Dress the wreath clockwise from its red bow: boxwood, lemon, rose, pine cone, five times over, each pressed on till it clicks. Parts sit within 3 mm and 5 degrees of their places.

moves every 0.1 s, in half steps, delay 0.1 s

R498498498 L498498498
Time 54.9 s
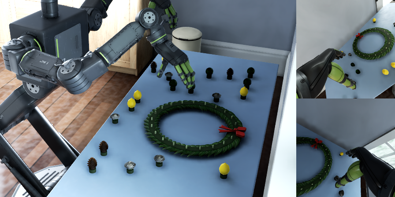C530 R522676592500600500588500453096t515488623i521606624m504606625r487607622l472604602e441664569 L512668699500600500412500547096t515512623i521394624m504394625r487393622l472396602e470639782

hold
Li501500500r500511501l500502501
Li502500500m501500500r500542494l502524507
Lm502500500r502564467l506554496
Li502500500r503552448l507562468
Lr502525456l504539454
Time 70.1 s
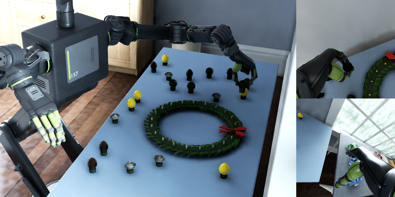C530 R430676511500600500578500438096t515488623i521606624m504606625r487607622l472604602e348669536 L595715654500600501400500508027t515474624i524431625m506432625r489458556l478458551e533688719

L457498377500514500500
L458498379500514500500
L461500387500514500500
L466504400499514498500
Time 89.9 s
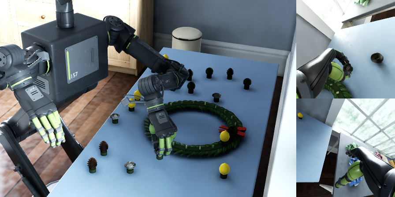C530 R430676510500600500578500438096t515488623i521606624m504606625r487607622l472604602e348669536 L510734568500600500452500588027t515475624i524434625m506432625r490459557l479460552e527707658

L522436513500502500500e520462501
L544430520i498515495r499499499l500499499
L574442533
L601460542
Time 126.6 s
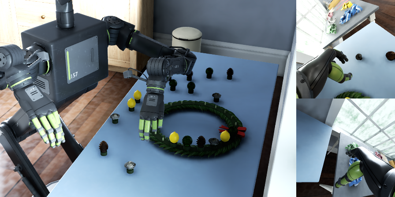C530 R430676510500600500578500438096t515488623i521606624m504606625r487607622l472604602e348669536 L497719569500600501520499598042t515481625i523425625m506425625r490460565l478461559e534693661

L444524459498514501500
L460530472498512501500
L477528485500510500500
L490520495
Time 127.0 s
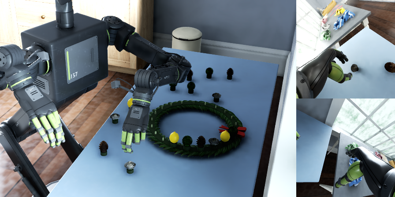C530 R430676510500600500578500438096t515488623i521606624m504606625r487607622l472604602e348669536 L486725561500600500530500595042t515481625i523425625m506425625r490460566l478461559e528695649

L496510501498502501500
L499502503
hold
hold
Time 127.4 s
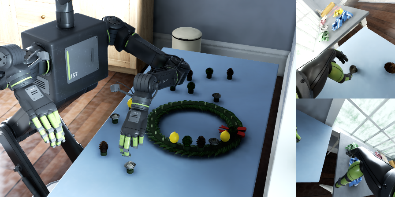C530 R430676511500600500578500438096t515488623i521606624m504606625r487607622l472604602e348669536 L485728560500600500532500595042t515481625i523425625m506425625r490460566l478461559e527697648

L500518500
L501538496t500499500
L501552496t500493499i500503500m500503500
L501554497t500495500i500505500m500504500
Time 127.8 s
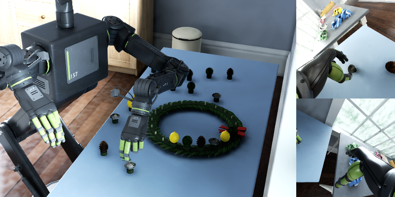C530 R430676511500600500578500438096t515488623i521606624m504606625r487607622l472604602e348669536 L485733559500600500532500595041t515481625i523425625m506425625r490460566l478461559e526699649

L500542500t500495500i500505500m500505500
L501524502t500497500i500505500m500505500
L499510503t500496500i500505500m500505500
Lt499500500i500501500m501500500
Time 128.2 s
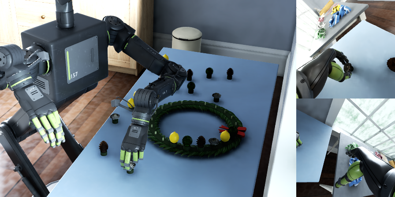C530 R430676511500600500578500438096t515488623i521606624m504606625r487607622l472604602e348669536 L485742559500600500532500595031t515476624i523430626m506430625r490460566l478461559e525704650

Lt501489498i500504499m500504499r500500499l501500499
Lt502478493i499509497m500509496r500500497l501500497
Lt503471490i499513496m499513495
Li498513496r500500497
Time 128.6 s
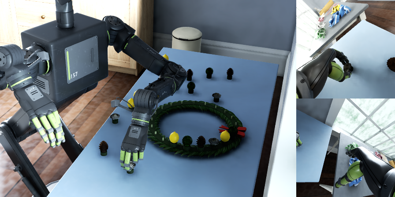C530 R430676511500600500578500438096t515488623i521606624m504606625r487607622l472604602e348669536 L485742559500600500532500595028t515474624i524432625m506430625r490460564l479461557e525704650

L499486504i498514496m499514495r500500497l500500498
L499474504l501500498
L501464502r500500497l501499498
L501462502r500500497l500499498
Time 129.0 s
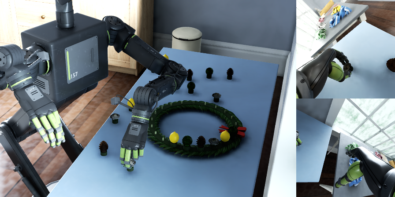C530 R430676511500600500578500438096t515488623i521606624m504606625r487607622l472604602e348669536 L486738559500600500532500595027t515473624i524432625m505430625r490460561l479461555e525703650

L499474503
Lr500499498l500500498
hold
Lr499499498l500499498
L501494502
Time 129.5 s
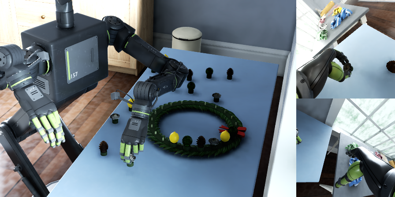C530 R430676511500600500578500438096t515488623i521606624m504606625r487607622l472604602e348669536 L485734559500600500532500595027t515473624i524432625m505430625r491459558l479460552e526701649

L501476504
L503456509r500498499
L513440523
L527434539
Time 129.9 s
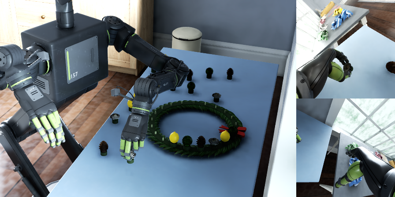C530 R430676510500600500578500438096t515488623i521606624m504606625r487607622l472604602e348669536 L486730560500600500532500595027t515473624i524432625m505430625r490458556l478459551e527699649

L544442563e536468551
L558458583
L567476595
L569492596
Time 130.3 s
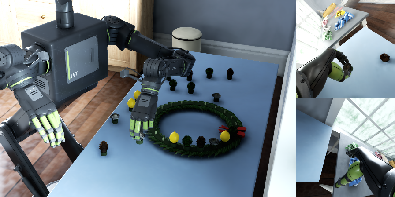C530 R430676510500600500578500438096t515488623i521606624m504606625r487607622l472604602e348668536 L495718572500600499532501595027t515473624i524432625m505430625r490457556l478459551e534693660

L565502589
L555508580502502499500
L545514565
L534520547
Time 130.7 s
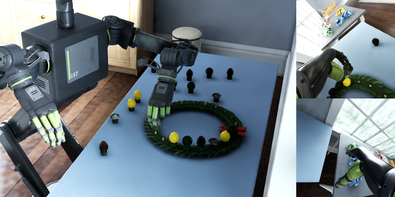C530 R430676511500600500578500438096t515488623i521606624m504606625r487607622l472604602e348668536 L509717591500600500532500595027t515473624i524432625m505430625r490457556l478459551e538693682

L521522529
L510520516
hold
hold
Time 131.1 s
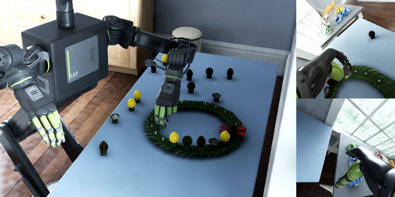C530 R430676511500600500578500438096t515488623i521606624m504606625r487607622l472604602e348668536 L514722598500600500533500595027t515473624i524432625m505430625r490457556l478459551e538695691

L499498503
hold
L501502502
L501518502
L501534502
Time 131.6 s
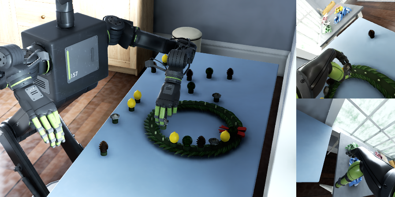C530 R430676511500600500578500438096t515488623i521606624m504606625r487607622l472604602e348668536 L514723599500600500533500595027t515473624i524432625m505430625r490457556l478459551e538695691

L503540501
L503536501
L501528502
L501520502
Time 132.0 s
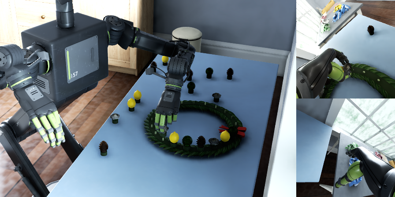C530 R430676511500600500578500438096t515488623i521606624m504606625r487607622l472604602e348668536 L515731598500600500533500595027t515473624i524432625m505430625r490457556l478459551e536699692

L499516503
L499514503
Lt501473491m501514495l500499500
L501502502498498501500
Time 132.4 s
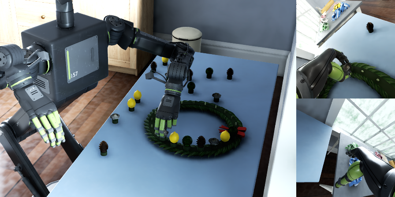C530 R430676511500600500578500438096t515488623i521606624m504606625r487607622l472604602e348668536 L515735599500600500533499595027t516473624i524432625m505431625r490457556l478459551e536701693

hold
hold
hold
hold
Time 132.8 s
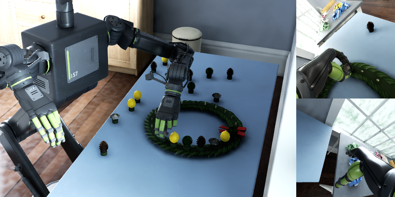C530 R430676511500600500578500438096t515488623i521606624m504606625r487607622l472604602e348668536 L515736599500600500532500595027t514474624i524432625m507430625r490457556l478458551e535701694

L498498501
hold
L500500500t504473490
hold
hold
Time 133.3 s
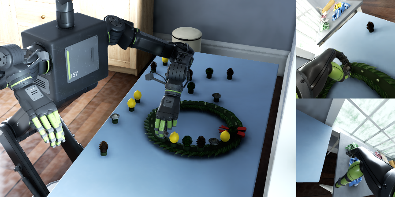C530 R430676511500600500578500438096t515488623i521606624m504606625r487607622l472604602e348668536 L515736599500600500532500595027t515474624i524433625m507431625r490457556l478458551e535701693

L500510500t504470489i498514496m499515494
L498522501t504469489i498515496m499516494
L498528501t504468488e499506503
L500532500t503468488i498514496m499514495
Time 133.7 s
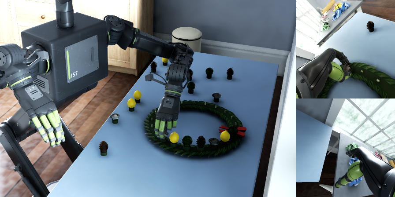C530 R430676511500600500578500438096t515488623i521606624m504606625r487607622l472604602e348668536 L515737598500600499532501595027t515475624i524434625m507432624r490457556l478458551e535702694

L500534500
L501532502
hold
hold
L501514502t501482496i499506499m499506499
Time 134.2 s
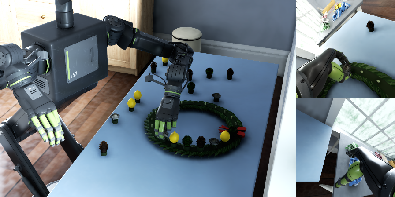C530 R429675511500600500578500438096t515488623i521606624m504606625r487607622l472604602e348669536 L514737598501600498532501595027t515476624i524435625m507433623r490457556l478458551e536701694

L501500502t500500501i500501500m500501500
L501498502t500502500i500498500m500498500
L501498502t500504500i500496500m501496500
L501490504t500504499i500492500m500493500r500501502l500501501
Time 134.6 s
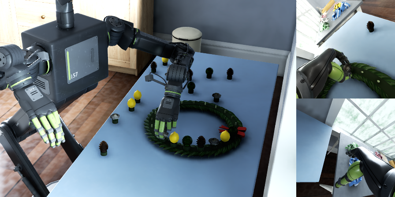C530 R430676510500600500578500438096t515488623i521606624m504606625r487607622l472604602e348669536 L514737598500600500532500595031t515479625i524434625m506432624r490457556l478458551e536701693

L501478504500502500500i500493500m500494501r500503503l501502505
L499458504500506500500i500495500m500497501r500501505l500501503
L494442502500510500500t500500501m500499501r500501503l501502505
L470434494500512500500r500499505l501501504
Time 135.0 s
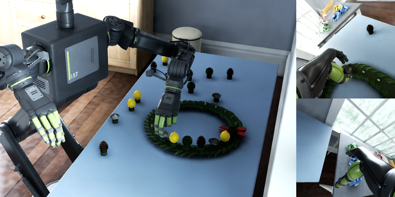C530 R430676511500600500578500438096t515488623i521606624m504606625r487607622l472604602e348669536 L514730598500600500535500594042t515482624i524426625m507425625r490459560l478459554e537699693

L442436487500512500500r500501505
L411454479500512500500t500499500r500501505
L385476472500514500500r500500502l500500502
L376492469500514500500r500500501
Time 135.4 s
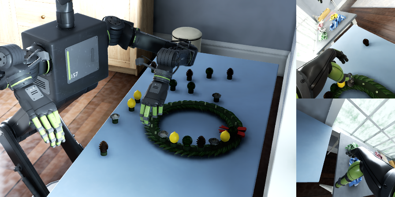C530 R430676511500600500578500438096t515488623i521606624m504606625r487607622l472604602e348669536 L499719594500600500543500590041t515482625i524426625m507425625r490460565l479461558e538695683

L376500469500512500500
L385510472500512500500
L397516476500512500500
L421524482498512501500
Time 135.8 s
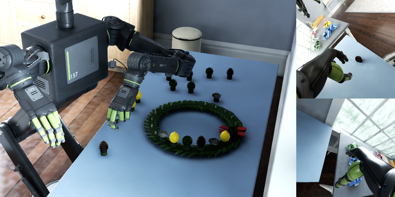C530 R430676510500600500578500438096t515488623i521606624m504606625r487607622l472604602e348669536 L472720587500600500552500585041t515481625i524426625m507425625r490460566l479461560e534696662

L444530486498512501500
L468530495498508501500
L485524499500504500500
L494512502500502500500
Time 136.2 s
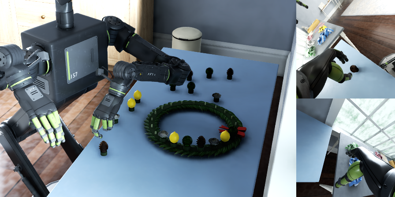C530 R430676511500600500578500438096t515488623i521606624m504606625r487607622l472604602e348669536 L461727584500600500558500581041t515481625i524426625m507425625r490460566l479461560e528700653

hold
hold
L500516500
L501536496t500498499i500499500
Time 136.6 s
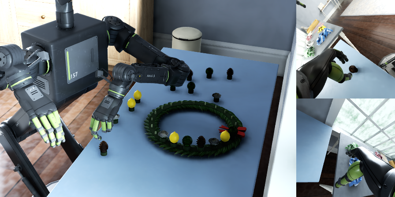C530 R430676511500600500578500438096t515488623i521606624m504606625r487607622l472604602e348669536 L461728584500600500559500581041t515481625i524426625m507425625r490460566l479461560e528701653

L501548496t500493499i500502500m500502500r500500499l500500499
L500550500t500495500i500504501m500504501r500500501l501500500
L501538502
L501522502t500497500i500504500m500505500r500500501
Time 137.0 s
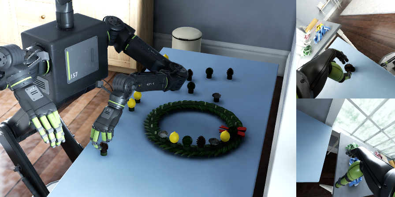C530 R430676511500600500578500438096t515488623i521606624m504606625r487607622l472604602e348669536 L461739583500600500559500581033t515476624i524428626m507428625r490460566l479461559e526707655

Lt500496500i500506500m500506500
L499502503i500506500m500506500
Lt500499500i500501500m500501500
Lt501488497i499505498m499505497r500500498l500500499
Lt502477493i498509497m499509496r500500497l500500497
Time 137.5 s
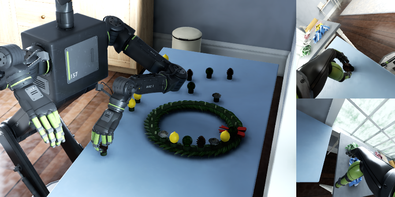C530 R430676511500600500578500438096t515488623i521606624m504606625r487607622l472604602e348669536 L461741583500600500559500581029t515476625i524432626m507432626r490460567l479461560e526708656

L501498504t503471490i498513496m499513495
L501486502r500500497
L501474502i499515496m500514495r500500497l501500498
L499466503l501500498
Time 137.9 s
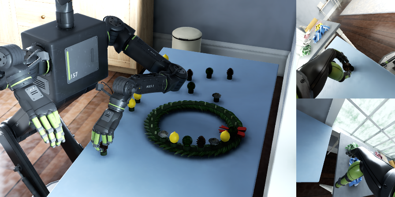C530 R430676511500600500578500438096t515488623i521606624m504606625r487607622l472604602e348669536 L461740583500600500559500581026t515473624i523432625m506433625r490460563l479461557e526708656

L499462503r500500497l500500498
L501474502r500500497l500500498
hold
Lr500499497l500499498
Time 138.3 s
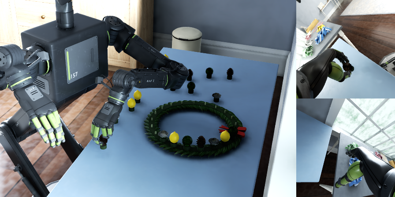C530 R430676511500600500578500438096t515488623i521606624m504606625r487607622l472604602e348669536 L461733583500600500559500581026t515473624i525432625m506433625r491460560l479461554e527705654

hold
L501494502
L501474504r499499499l500499499
L507454508
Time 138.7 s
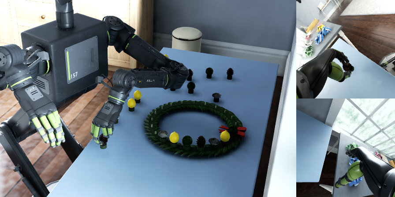C530 R430676511500600500578500438096t515488623i521606624m504606625r487607622l472604602e348669536 L461732583500600500559500581026t515473624i525432625m506433625r491459557l479460552e527704654

L523438517
L544432527r500499499l500499499e530454525
L573444542
L596462554500502500500
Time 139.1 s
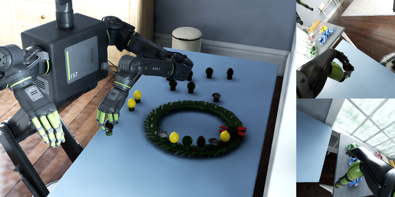C530 R430676510500600500578500438096t515488623i521606624m504606625r487607622l472604602e348669536 L468719587500600500559500581026t515473624i525432625m506433625r490458556l478458551e531697656

L609480560
L609492560
L602500557
L591506550
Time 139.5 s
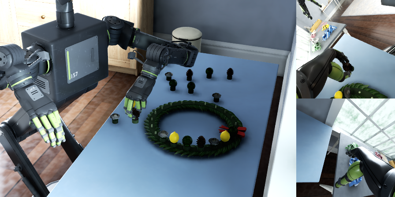C530 R430676511500600500578500438096t515488623i521606624m504606625r487607622l472604602e348669536 L492716600500600499559500581026t515473624i525432625m506433625r490458556l478458551e538694678

L575514541
L556520531
L535522519500500500500
L514520510
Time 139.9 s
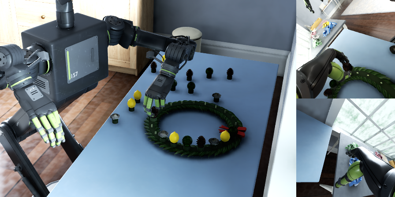C530 R430676511500600500578500438096t515488623i521606624m504606625r487607622l472604602e348669536 L507719608500600500559500581026t515473624i525432625m506433625r490458556l478458551e538694694

L504510505
hold
hold
L501518502
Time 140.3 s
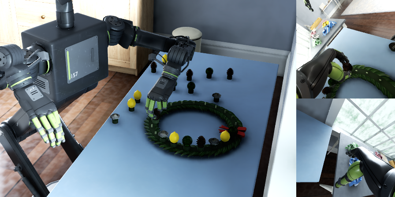C530 R430676511500600500578500438096t515488623i521606624m504606625r487607622l472604602e348669536 L508722608500600500559500581026t515473624i525432625m506433625r490458556l478458551e537695696

L501536502
L501540502
L501534502
L501528502
